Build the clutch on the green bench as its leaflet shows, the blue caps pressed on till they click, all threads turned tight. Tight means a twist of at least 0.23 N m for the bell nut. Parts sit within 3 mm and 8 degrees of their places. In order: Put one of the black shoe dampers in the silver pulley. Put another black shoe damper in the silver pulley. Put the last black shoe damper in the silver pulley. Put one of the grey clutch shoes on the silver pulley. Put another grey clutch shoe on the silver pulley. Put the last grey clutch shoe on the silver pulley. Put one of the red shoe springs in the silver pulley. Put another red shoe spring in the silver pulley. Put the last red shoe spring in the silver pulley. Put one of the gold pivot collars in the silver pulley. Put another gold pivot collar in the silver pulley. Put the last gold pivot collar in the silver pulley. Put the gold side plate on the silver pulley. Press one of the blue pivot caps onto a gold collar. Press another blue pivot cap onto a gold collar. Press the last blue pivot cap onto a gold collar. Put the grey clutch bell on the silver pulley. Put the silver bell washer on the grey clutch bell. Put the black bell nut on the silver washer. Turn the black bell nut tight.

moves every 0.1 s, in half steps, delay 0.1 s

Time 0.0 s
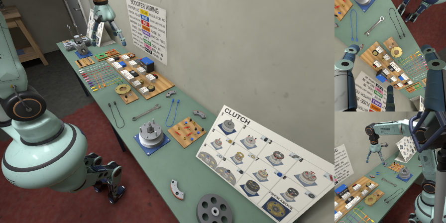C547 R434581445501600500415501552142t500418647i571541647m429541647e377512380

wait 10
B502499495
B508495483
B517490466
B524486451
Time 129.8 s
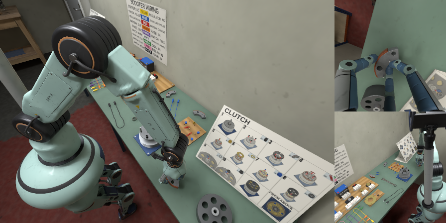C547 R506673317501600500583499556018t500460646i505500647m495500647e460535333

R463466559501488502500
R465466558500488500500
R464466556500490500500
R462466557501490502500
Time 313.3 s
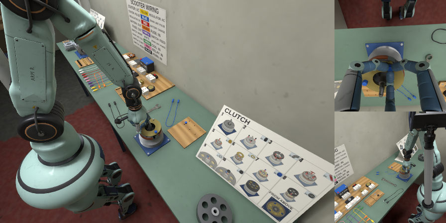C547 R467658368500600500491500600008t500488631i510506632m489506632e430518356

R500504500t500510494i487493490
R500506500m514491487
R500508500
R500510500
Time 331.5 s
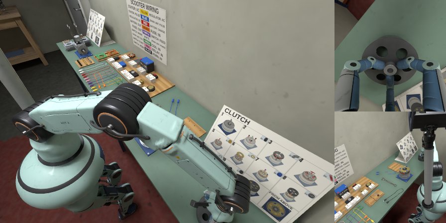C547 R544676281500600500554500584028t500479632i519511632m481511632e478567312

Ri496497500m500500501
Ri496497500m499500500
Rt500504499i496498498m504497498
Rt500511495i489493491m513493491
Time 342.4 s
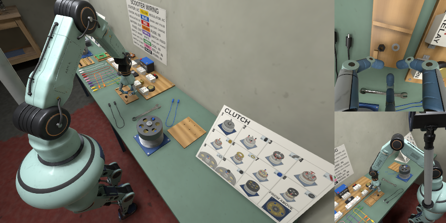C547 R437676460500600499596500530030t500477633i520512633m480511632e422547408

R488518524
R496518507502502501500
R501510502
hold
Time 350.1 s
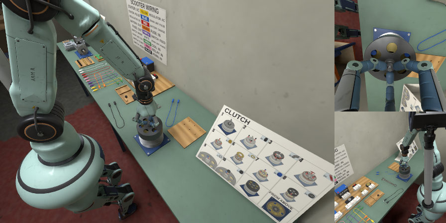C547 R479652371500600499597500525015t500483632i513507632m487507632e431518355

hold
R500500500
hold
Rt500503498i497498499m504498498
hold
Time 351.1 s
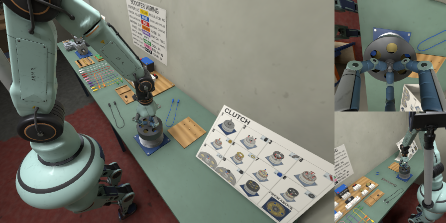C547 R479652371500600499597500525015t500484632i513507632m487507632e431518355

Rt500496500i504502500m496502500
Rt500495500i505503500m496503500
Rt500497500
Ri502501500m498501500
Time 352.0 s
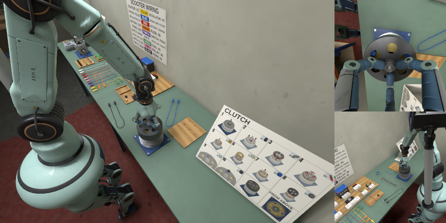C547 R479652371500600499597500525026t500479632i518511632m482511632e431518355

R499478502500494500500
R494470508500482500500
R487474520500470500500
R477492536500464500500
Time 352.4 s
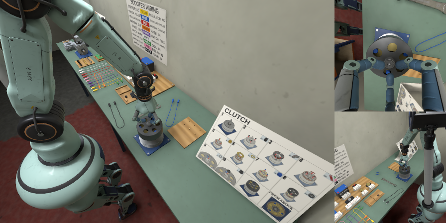C547 R478646373500600499593500538026t500479632i518511632m482511632e426516354

R470512555501460502500
R459524573501452502500
R450532586500444500500
R443536596502436499500
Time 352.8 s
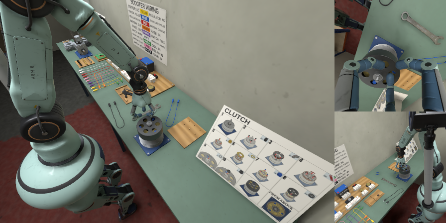C547 R469651388500600499573501568026t500479632i518511632m482511632e427517360

R437538606502430501500
R436540608502428501500
R435540606502430501500
R437538606502430501500
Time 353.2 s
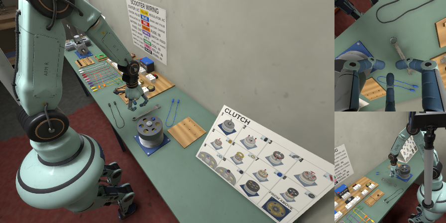C547 R456659411500600499528501596027t500479632i518511632m482511632e428523375

R439538605502430501500
R436540608502430501500
R436540608502430501500
R441538603502432501500
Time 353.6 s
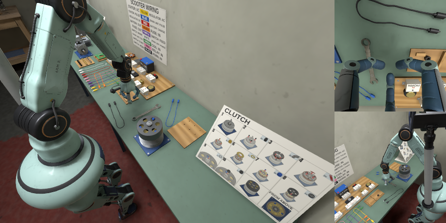C547 R442668435500600499475501597027t500479632i518511632m482511632e425532391

R445536595502436501500
R451530583502446501500
R460526568502454501500
R472522552502466499500
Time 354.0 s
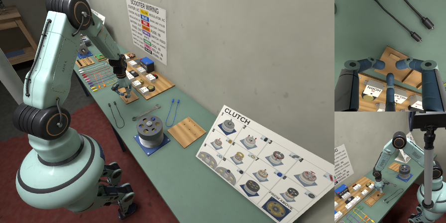C547 R431675453500600500437500578027t500479632i518511632m482511632e420541404

R480520533502476499500
R490518515502484501500
R497514505502492501500
R500506500500498500500
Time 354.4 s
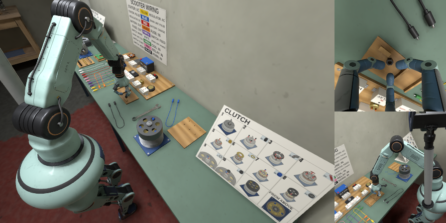C547 R428679458500600500428500569027t500479632i518511632m482511632e419545408

R500502500
hold
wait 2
R502506499500498500500
R502514499500494500500
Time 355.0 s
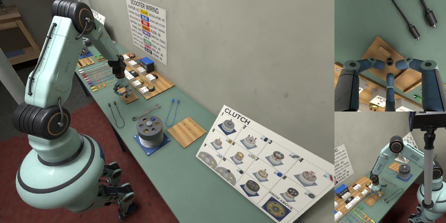C547 R429679458500600500427500569027t500479632i518511632m482511632e419546408

R502520499500492500500
R500522500502494499500
R500522500
R500520500
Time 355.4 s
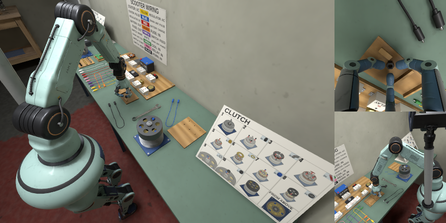C547 R429683458500600501424500565027t500479632i518511632m482511632e420549410

R500510500
R500502500
hold
hold
Rt500505500i496498500m504498500
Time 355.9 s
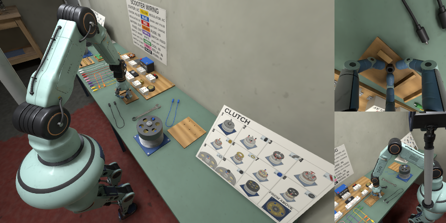C547 R429685458500600501424500565027t500479632i518511632m482511632e420549411

hold
Rt500505500i496498500m504498500
Rt500504500i496497500m504497500
Ri496497500m504497500
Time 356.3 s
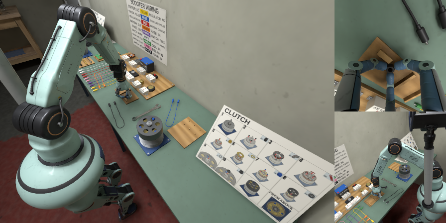C547 R429685458500600501424500565016t500485632i514508633m486508632e420549411

Rt500503500i496497500m504497500
Rt500500499i498499498m502499498
Rt500502498i495497496m505497496
Rt500505496i492496493m508496493
Rt500506496
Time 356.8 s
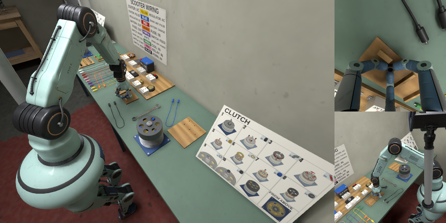C547 R429685458500600501424500565013t500485632i513507632m487507632e420549411

Ri492496495m508496495
hold
R500496500
R500488500
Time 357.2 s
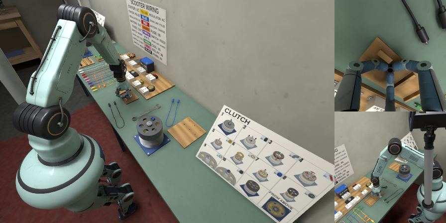C547 R429685458500600501424500565012t500486631i512507632m488507632e420549411

R503480495500498500500
R508478485500494500500
R518476470498492501500
R526474455498488501500
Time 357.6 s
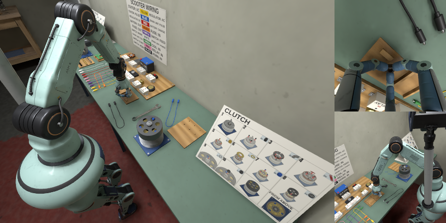C547 R430681455500600501422500563012t500486631i512507632m488507632e421545407

R536472437500484500500
R548466421500482500500
R555460409500478500500
R560456399498476501500
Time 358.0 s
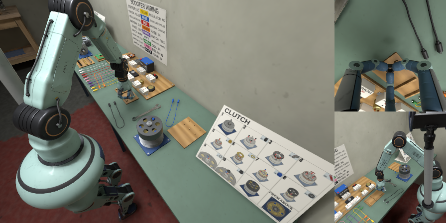C547 R439674441500600501415499553012t500486631i512507632m488507632e426535395

R563454394498474499500
R561454395498474499500
R561454395498474501500
R563454394498474501500
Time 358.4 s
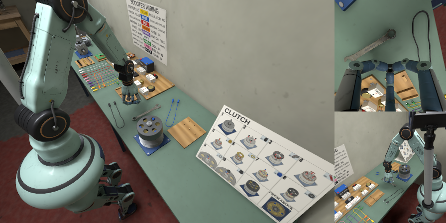C547 R452664418500600501406500535012t500486631i512507632m488507632e429525378

R564452392498474499500
R565452394498474499500
R563454396498474499500
R559456402498476499500
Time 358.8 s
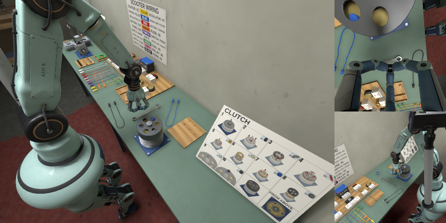C547 R466653394500600501401500516012t500486631i512507632m488507632e427518362

R552462414498480501500
R545468426498482501500
R534478444498486499500
R526486459498490499500
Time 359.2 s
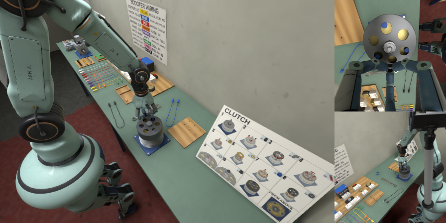C547 R476646376499600501400499501012t500486631i512507632m488507632e425516354

R515496475498492499500
R509506489
R503510497
R502506499
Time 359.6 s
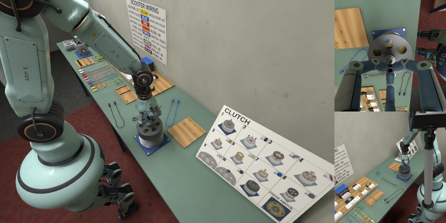C547 R479646371500600500400500496012t500486631i512507632m488507632e427516353

R500502500
hold
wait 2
R500502500
R500506500
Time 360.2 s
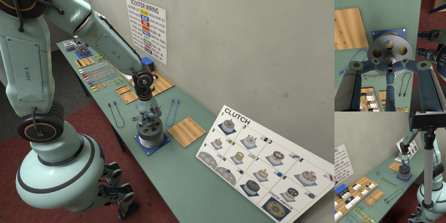C547 R479646371500600499400500496012t500486631i512507632m488507632e427516354

R499508498
R499508498
R500508500
R500508500
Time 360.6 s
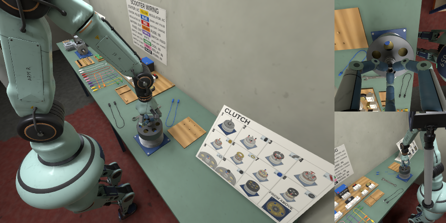C547 R479648371500600499400500497012t500486631i512507632m488507632e428517354

R500508500
R500508500
R500508500
R500508500
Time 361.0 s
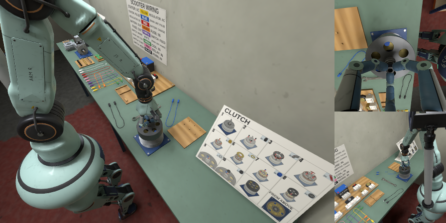C547 R479650371500600499400500496012t500486631i512507632m488507631e430517355

R498506501m507495495
R500500500
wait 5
R500500500500508500500
R498502501500548500500t500507496i490494493m510494493
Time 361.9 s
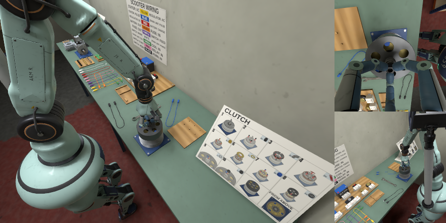C547 R479650371500600499400500497012t500486631i512507632m488507631e430517355

R498502501500592500500t500508495i489493492m511493492
R500500500500612500500
R500500500500616500500
R500502500500618500500
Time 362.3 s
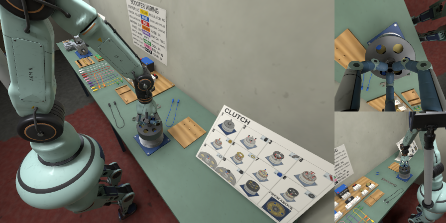C547 R479650371500600500420500561012t500486631i512506631m488506631e429517355

R500502500500618500500
R500500500500616500500
R498500501500616500500
R498502501500618500500
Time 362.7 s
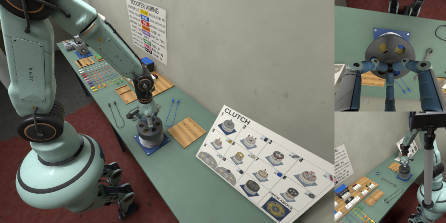C547 R479650371500600500498500600012t500486631i512506631m488506631e429517355

R500502500501618502500
R500500500501618502500
R498500501500618500500
R498502501498614501500
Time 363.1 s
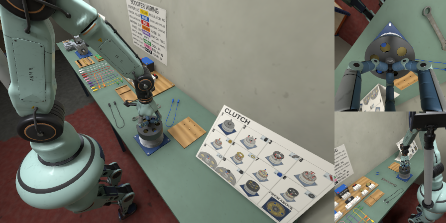C547 R479650371500600500576500565012t500486631i512506631m488506631e430517355

R498502501498618501500
R498500501500616500500
R498500501500616500500
R498502501500618500500
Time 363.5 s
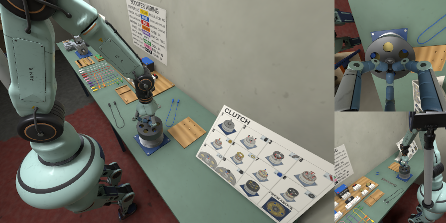C547 R479650371500600500598500481012t500486631i512507631m488507632e430517355

R498502501499616498500
R498502501499616498500
R498502501500614500500
R498502501500616500500
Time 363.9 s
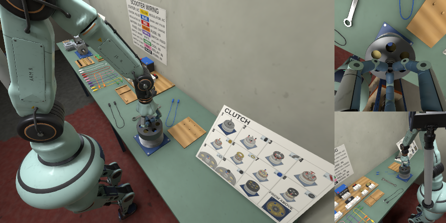C547 R479650371500600500547500412012t500486631i512507631m488507631e430517355

R498502501498616501500
R498502501500616500500
R498502501500618500500
R498500501500616500500
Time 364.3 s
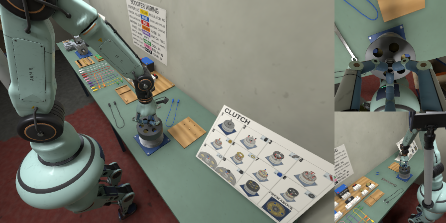C547 R479650371500600500461500408012t500486631i512506631m488506631e430517355

R498502501500608500500
R500502500500568500500
hold
hold
